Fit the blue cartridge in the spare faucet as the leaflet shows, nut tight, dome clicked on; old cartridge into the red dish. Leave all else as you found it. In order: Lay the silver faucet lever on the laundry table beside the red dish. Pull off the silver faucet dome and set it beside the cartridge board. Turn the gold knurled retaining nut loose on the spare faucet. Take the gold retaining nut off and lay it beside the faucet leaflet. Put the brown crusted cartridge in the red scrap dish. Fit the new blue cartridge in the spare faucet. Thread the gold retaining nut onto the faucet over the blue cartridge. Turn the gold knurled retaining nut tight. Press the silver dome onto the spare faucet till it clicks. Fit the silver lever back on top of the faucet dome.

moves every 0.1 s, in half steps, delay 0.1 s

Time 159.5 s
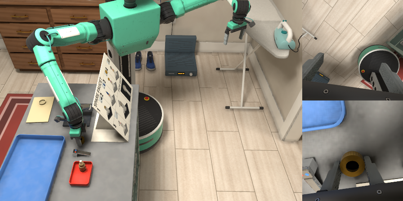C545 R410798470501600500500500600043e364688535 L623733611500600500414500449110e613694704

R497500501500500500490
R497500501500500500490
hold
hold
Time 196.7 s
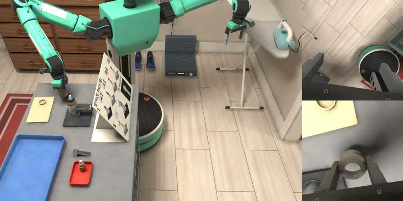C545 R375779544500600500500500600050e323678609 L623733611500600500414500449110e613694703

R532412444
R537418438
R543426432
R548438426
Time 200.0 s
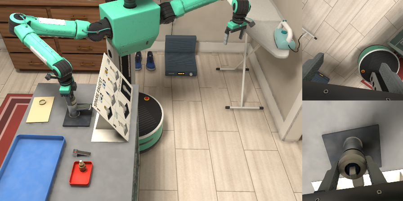C545 R395770515501600500500500600050e324693579 L623733611500600500414500449110e613695704

R496516500
R496520500
R496524500
R496526500
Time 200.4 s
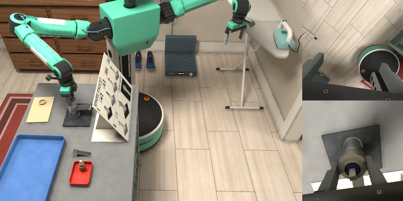C545 R395771515500600500500500600050e325693578 L623733611500600500414500449110e613694703

hold
R496518500
R496512500
R496506500
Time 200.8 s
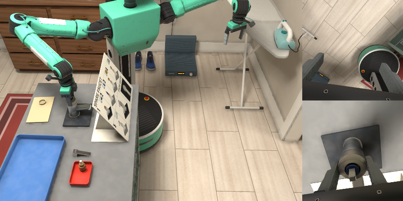C545 R395771515500600500500500600050e325694578 L623733611500600500414500449110e613694703

R496500500
hold
R496498500
hold
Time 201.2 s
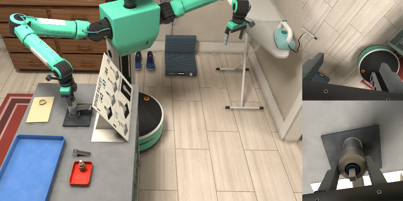C545 R395771515500600501500499600050e324693578 L623733611500600500414500449110e613694703

hold
R496500500
R496502500500500500513
hold
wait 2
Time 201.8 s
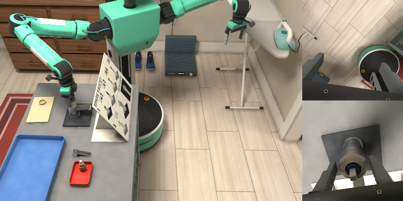C545 R395771515500600500501500600063e325693578 L623733611500600500414500449110e613694704

hold
R496492504
R494482504
R495468502500498500500
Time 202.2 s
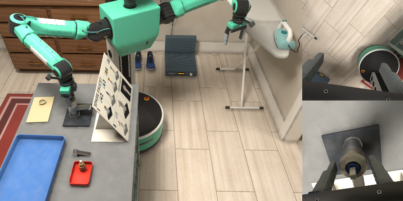C545 R395768515500600500501500600063e324693579 L623733611500600500414500449110e613695704

R493460501500498500480
R483448494501498503500
R470442480501500507500
R450452457501500507500
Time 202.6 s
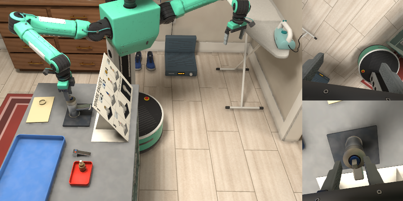C545 R392757513498600500500500600043e324692581 L623733611500600500414500449110e613695704

R435470437500498509500
R431490423500498509500
R437504420500498509500
R454514430501500507500
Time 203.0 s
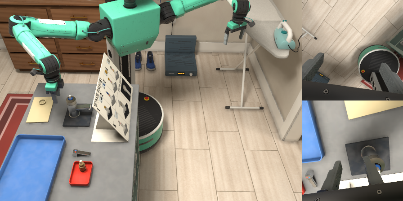C545 R380753497492600501499499600043e325696574 L622733611500600500414500449110e613694704

R467520446499500506500e521546435
R472520453499500506500e527510446
R477520453e536478449
R491528446498500504500e553448443
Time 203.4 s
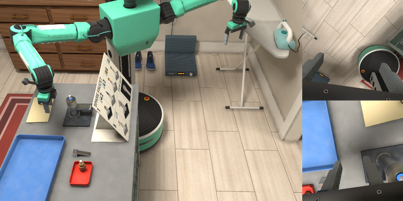C545 R375756485489599502500498600043e329702565 L623733611500600500414500449110e613695704

R499534439497500505500e571418437
R510536436497500505500e586418426
R523542431497498505500
R537548429499498506500
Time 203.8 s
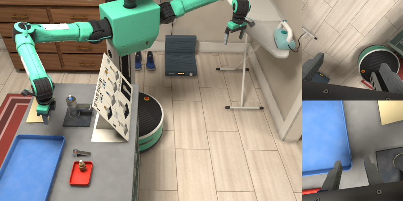C545 R377763471485599501500499600043e341691554 L623733611500600500414500449110e613695704

R553552433498498508500
R567554437496500507500
R577554444496500507500
R583552454499498506500
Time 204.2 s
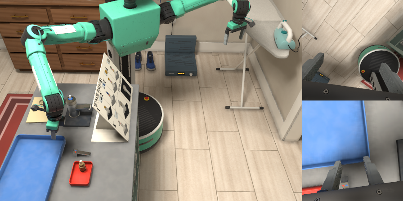C545 R390774458479598501501499600043e361687538 L623733611500600500414500449110e613695704

R588550463499498506500
R587550469498498508500
R572546480498498508500
R550538489497500505500
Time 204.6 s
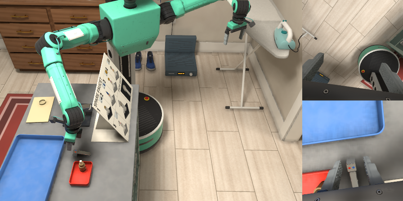C545 R408785451472596501500499600043e381690527 L623733611500600500414500449110e613695704

R525522495
hold
hold
hold
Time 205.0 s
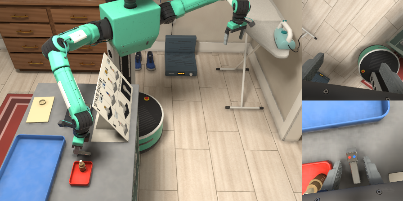C545 R411787450472596500500500600043e384691526 L622733611500600500414500449110e613695704

hold
hold
R495500502
R495498502
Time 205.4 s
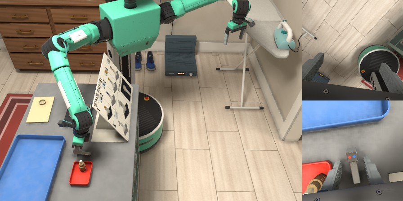C545 R411787450472596500500500600043e384691526 L623733611500600500414500449110e613695704

hold
hold
R495504502
R488520501
R482536500
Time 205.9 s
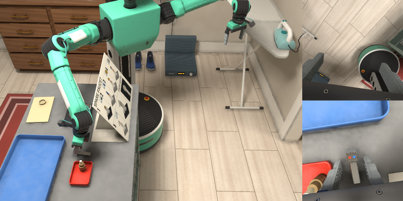C545 R410787450472596500500500600043e384691526 L623733611500600500414500449110e613695704

R480542499
R485538499
R488530501
R493518501500500500500
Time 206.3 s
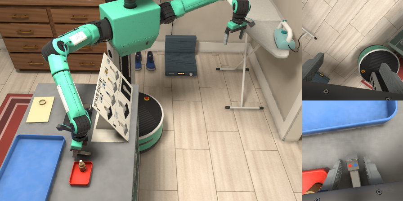C545 R407795450472596500500500600043e384695524 L623733611500600500414500449110e613695704

R495508502
hold
hold
R495502502500500500460
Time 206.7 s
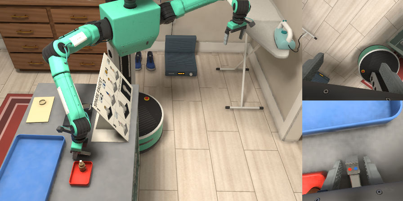C545 R407796450472596500500500600043e384696524 L623733611500600500414500449110e613695704

R495502502500500500460
R495502502500500500470
R497500501
hold
